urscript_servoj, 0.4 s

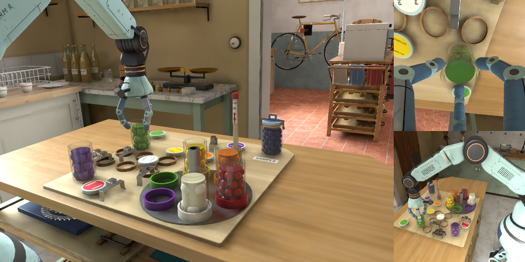R joints -15 45 73 -1 57 -55, 595 156 93, 0 0 -100, 34 94 1, 52, tips 0 -34 146, 31 18 146, -28 16 146. Torso joints 318. Base. Camera -143 -511 366, 81 51 -30, 52 -85 -4
servoj([-0.2538, 0.7931, 1.2798, -0.0185, 0.9905, -0.9619])
rq_move(161)
set_thumb([0.000, -0.034, 0.146])
set_index([0.031, 0.018, 0.146])
set_middle([-0.028, 0.016, 0.146])
set_torso([0.318])
set_base([0.000, 0.000, 0.0000])

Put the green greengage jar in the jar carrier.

servoj([-0.2539, 0.7832, 1.2780, -0.0183, 1.0019, -0.9622])
rq_move(189)
set_thumb([0.000, -0.020, 0.143])
set_index([0.013, 0.008, 0.141])
set_middle([-0.011, 0.006, 0.140])
